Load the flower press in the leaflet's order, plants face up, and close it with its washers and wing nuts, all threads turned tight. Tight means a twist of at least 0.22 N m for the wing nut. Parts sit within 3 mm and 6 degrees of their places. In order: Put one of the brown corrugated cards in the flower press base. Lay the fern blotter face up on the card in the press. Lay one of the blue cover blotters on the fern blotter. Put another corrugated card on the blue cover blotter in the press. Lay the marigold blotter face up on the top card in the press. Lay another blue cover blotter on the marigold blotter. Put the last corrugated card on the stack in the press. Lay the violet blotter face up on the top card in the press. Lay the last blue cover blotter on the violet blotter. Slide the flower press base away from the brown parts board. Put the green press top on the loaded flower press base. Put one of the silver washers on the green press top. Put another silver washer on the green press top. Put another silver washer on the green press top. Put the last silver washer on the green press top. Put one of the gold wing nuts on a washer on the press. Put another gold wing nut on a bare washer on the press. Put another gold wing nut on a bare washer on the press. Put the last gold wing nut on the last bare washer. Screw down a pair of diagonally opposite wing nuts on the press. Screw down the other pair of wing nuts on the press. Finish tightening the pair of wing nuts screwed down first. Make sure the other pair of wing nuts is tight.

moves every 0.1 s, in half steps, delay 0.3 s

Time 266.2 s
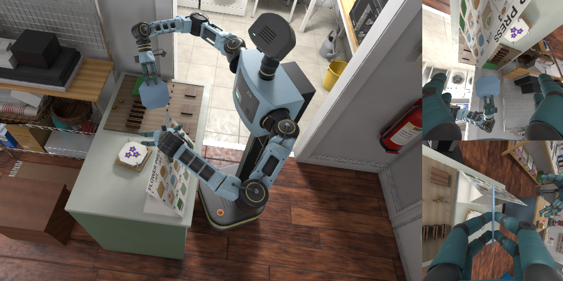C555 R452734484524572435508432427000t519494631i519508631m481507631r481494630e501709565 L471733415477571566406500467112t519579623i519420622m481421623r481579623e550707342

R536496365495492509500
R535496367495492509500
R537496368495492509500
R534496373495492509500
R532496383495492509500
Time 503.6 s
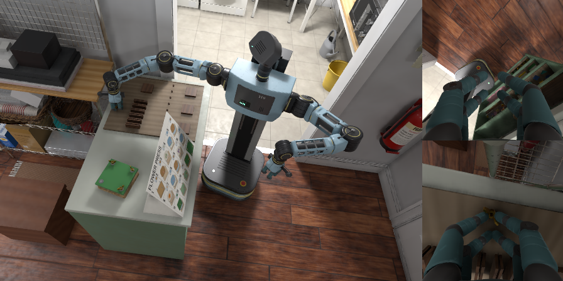C555 R391827522500600501490499599008t519486630i519511631m481505631r481493630e461758551 L600803414500600500421501439015t518515631i519484631m481485631r481516631e675742430

Rt500504499i500493497m500493497r500507497
Rt500501500i500498499m500498499r500502499
Rt500499500i500501500m500501500r500499500
Rt500497500i500503500m500503500r500497500
Rt500495500i500505500m500505500r500495500
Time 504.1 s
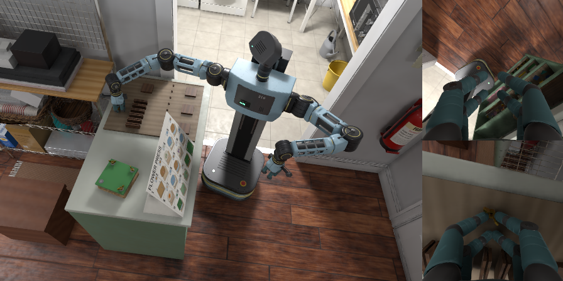C555 R394827520500600501490499599009t519486630i519511631m481505631r481493630e462757553 L600803414500600500421501439015t518515631i519484631m481485631r481516631e675742430

Rt500494500i500507500m500511500r500491500
Rt500497500m500510500r500491500
hold
Ri500501500m500504500
hold
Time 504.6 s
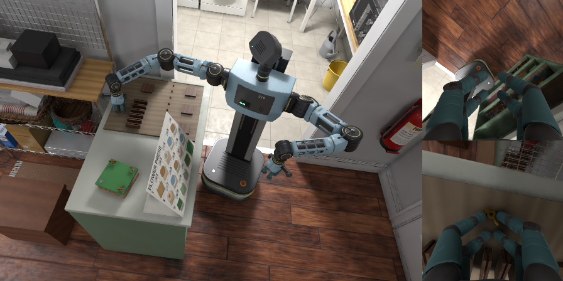C555 R394827520500600501490499599018t519481631i519515631m481511631r481488631e462757553 L600803414500600500421501439015t518515631i519484631m481485631r481516631e675742430

R502494501t500502499i500496499m500497499r500503499
R502478501t500507498i500489496m500489496r500511497
R502462501500498500500t500512496i500481493m500481493r500519493
R500452500500486500500t500512496i500482492m500482492r500518492
R497452501500472500500t500495502i500509503m500510503r500491503
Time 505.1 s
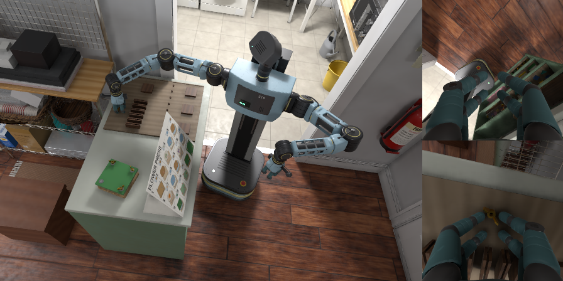C555 R394827520500600501490499599020t519481630i519517631m481517631r481483630e462757553 L600803414500600500421501439015t518515631i519484631m481485631r481516631e675742430

R494462500500454500500m500513504
R490470498500440500500
R488476498500430500500
R487478500500428500500
R487480500500430500500
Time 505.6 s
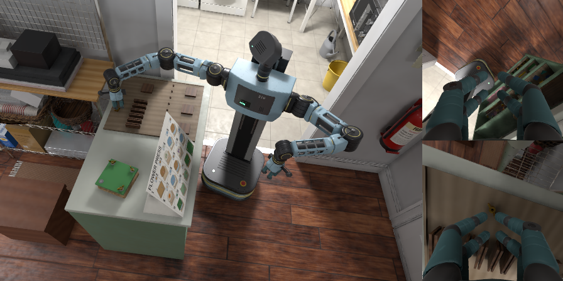C555 R393819520500600500474500597015t519483630i519514630m481515630r481485630e462756554 L600803414500600500421501439015t518515631i519484631m481485631r481516631e675742430

R489482500500436500500
R491486501499448502500
R494490500499464502500
R498494499499478502500
R500496500500490500500
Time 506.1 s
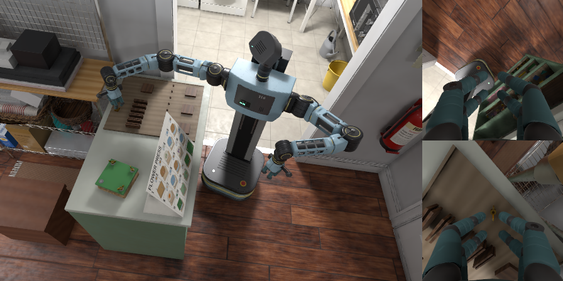C555 R391815519500600500433500574020t519481631i519518631m481518631r481482631e461756550 L600803414500600500421501439015t518515631i519484631m481485631r481516631e675742430

hold
hold
hold
hold
R504504501500508500500
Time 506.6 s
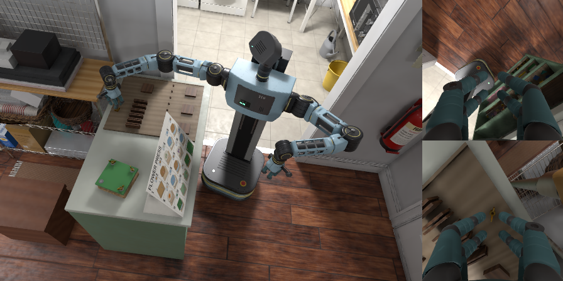C555 R390815519500600500424500565020t519481631i519518631m481518631r481482631e460757549 L600803414500600500421501439015t518515631i519484631m481485631r481516631e675742430

R502514501500516500500
R502528501500528500500
R500540500500534500500
R500548500500528500500
R503548499
R504538501499508502500
